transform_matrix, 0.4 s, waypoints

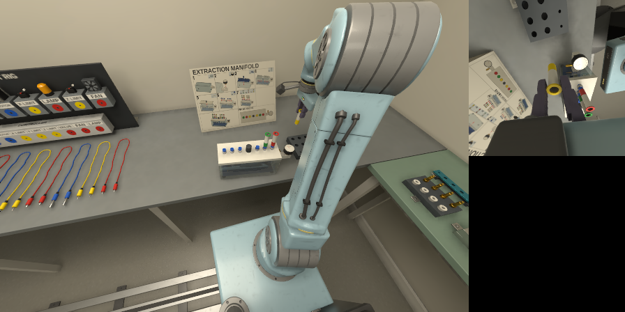R 451 -211 225, 0 -1 -100, -100 9 0, 20. Base. Head -15 52. Camera 13 165 608, 60 -16 -79, -26 -97 0
matrix: -0.088 -0.996 0.004 0.451 -0.996 0.088 -0.005 -0.211 0.005 -0.004 -1.000 0.225; gripper: 0.020
base: 0.000 0.000 0.000
head: -0.262 0.906

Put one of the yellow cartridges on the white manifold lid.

matrix: -0.125 -0.992 -0.002 0.415 -0.992 0.125 -0.003 -0.084 0.003 0.001 -1.000 0.288; gripper: 0.000
